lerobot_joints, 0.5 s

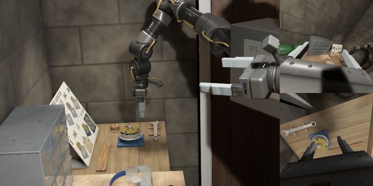R joints 10 111 -65 105 -34 9 128, 197 -685 172, 0 0 -100, 56 83 0, 70. L joints 56 59 -15 124 -49 14 -70, 505 216 596, 44 -89 -7, -87 -45 22, 110. Torso joints 905. Base. Camera 1101 949 865, -46 -83 -31, -87 50 -6
{"right_j1.pos": 10.2, "right_j2.pos": 111.4, "right_j3.pos": -65.1, "right_j4.pos": 104.7, "right_j5.pos": -33.7, "right_j6.pos": 8.9, "right_j7.pos": 128.5, "right_grip.pos": 64, "left_j1.pos": 56.3, "left_j2.pos": 58.6, "left_j3.pos": -15.4, "left_j4.pos": 124.0, "left_j5.pos": -49.0, "left_j6.pos": 13.6, "left_j7.pos": -70.1, "left_grip.pos": 100, "t1.pos": 904.7, "forward.pos": 0.0, "left.pos": 0.0, "turn_left.pos": 0.0}

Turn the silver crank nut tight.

{"done": true}
